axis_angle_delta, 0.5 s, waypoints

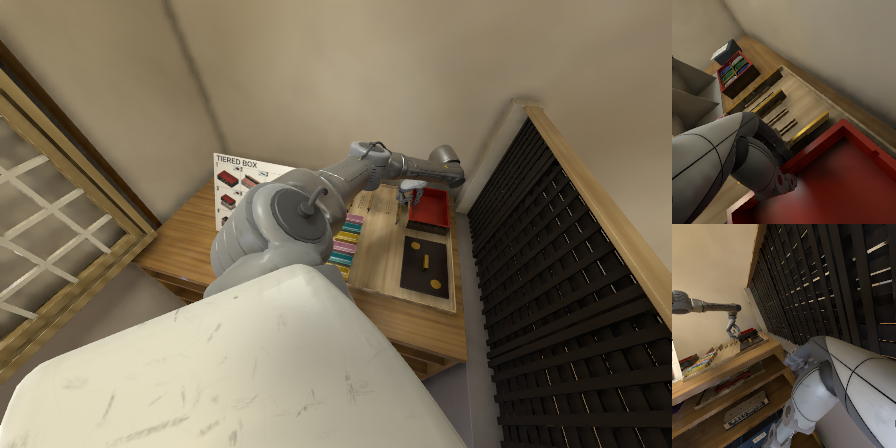R 139 -165 56, 0 85 -52, 99 8 14, 104, tips 9 -10 133, 25 112 135, 6 113 135, -11 113 131. L 666 558 53, 17 -17 -97, 68 -69 24, 20, tips 16 -33 135, 26 -69 136, 7 -68 135, -11 -43 71. Base. Head 64 48. Camera 87 72 694, 29 60 -75, 90 -43 0

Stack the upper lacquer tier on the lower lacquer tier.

right position: 0.0 0.0 0.0; rotation: 0.99 0.14 -0.04 0.1; thumb: 0.0 0.0 0.0; index: 0.0 0.0 0.0; middle: 0.0 0.0 0.0; ring: 0.0 0.0 0.0
left position: 0.0 0.0 -0.1; rotation: -0.16 -0.40 0.90 0.8; gripper: 0.0; thumb: 0.3 -1.6 -0.2; index: -0.1 1.2 -0.3; middle: 0.0 0.8 0.1; ring: 0.0 0.0 0.0
base: 0.0 0.0 0.0
